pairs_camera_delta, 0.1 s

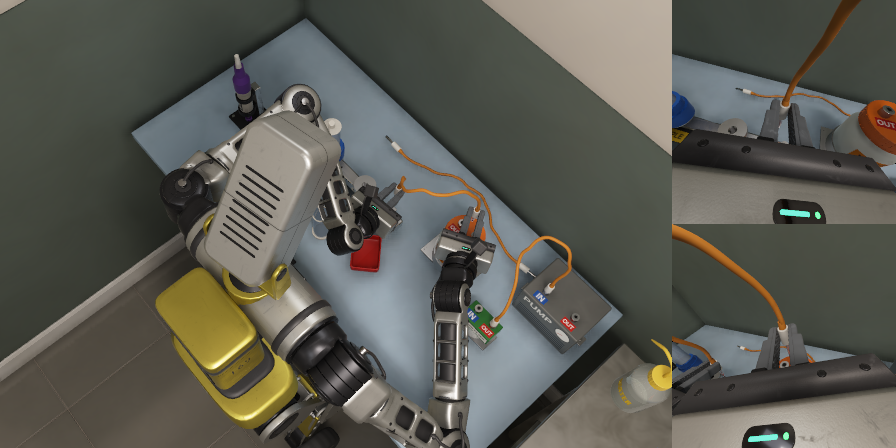R 294 -19 1467, 33 -77 55, 94 31 -14, 13. L 136 -74 1579, 56 -51 65, 76 62 -17, 13. Base. Camera 2343, 0 -42 -91

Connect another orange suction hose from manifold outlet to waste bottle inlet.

R: position x=+16 y=+21 z=-5 rotation rx=+0.1 ry=+0.1 rz=+0.0 grip=-13 | L: position x=-9 y=+18 z=+3 rotation rx=+0.0 ry=+3.1 rz=-5.3 grip=-13 | base forward=+0 left=+0 turn_left=+0.0
